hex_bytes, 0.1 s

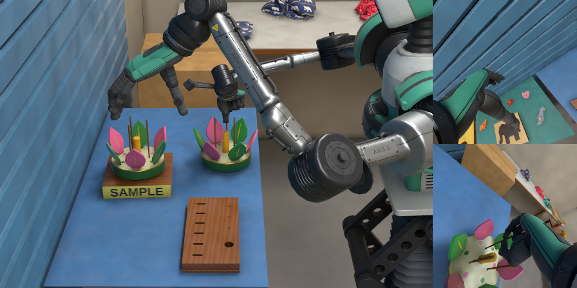R 21 909 1884, 7 99 9, 12 -10 99, 0, tips 18 37 106, 19 53 108, 6 45 63, -10 43 56, -22 42 51. L -127 525 1139, -1 100 0, 100 1 -3, 96, tips 15 12 123, 21 -106 124, 4 -106 125, -13 -107 122, -28 -104 102. Base. Camera 1831, -1 47 89, 100 1 0

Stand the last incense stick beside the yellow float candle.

800800800800800800FBC8007F380180180D801800800800800800800800800800800800800800800800000800800800800800800800800800800800800800800800800800800
